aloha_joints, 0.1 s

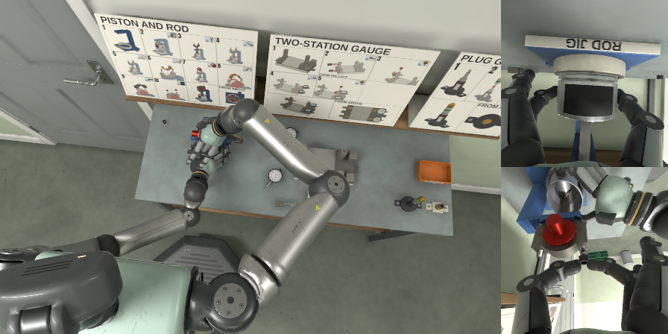R joints 77 41 -79 100 -67 8 -30, 535 -57 234, -1 54 -84, -100 2 2, 7, tips 0 -14 129, 23 84 142, 0 11 131, -23 83 142. L joints 10 -3 -61 81 56 -35 -84, 568 -61 55, 87 -2 -50, 2 100 1, 77, tips 0 52 145, 23 -78 145, 0 -43 144, -23 -77 145. Torso joints 848. Base. Camera 160 -266 1307, 27 3 -96, 11 -99 0
[0.169, -0.047, -1.064, 1.413, 0.979, -0.603, -1.467, 0.61, 0.000, 0.052, 0.145, 0.023, -0.078, 0.145, 0.000, -0.043, 0.144, -0.023, -0.077, 0.145, 1.350, 0.708, -1.384, 1.743, -1.163, 0.144, -0.529, 0.05, 0.000, -0.014, 0.129, 0.023, 0.084, 0.142, 0.000, 0.011, 0.131, -0.023, 0.083, 0.142, 0.848, 0.000, 0.000, 0.000]

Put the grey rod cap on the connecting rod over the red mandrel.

[0.169, -0.047, -1.065, 1.416, 0.979, -0.603, -1.468, 0.49, 0.000, 0.038, 0.144, 0.023, -0.078, 0.145, 0.000, -0.022, 0.141, -0.023, -0.077, 0.145, 1.353, 0.703, -1.388, 1.741, -1.168, 0.140, -0.527, 0.00, 0.000, -0.011, 0.127, 0.023, 0.084, 0.142, 0.000, 0.006, 0.129, -0.023, 0.083, 0.142, 0.849, 0.000, 0.000, 0.000]
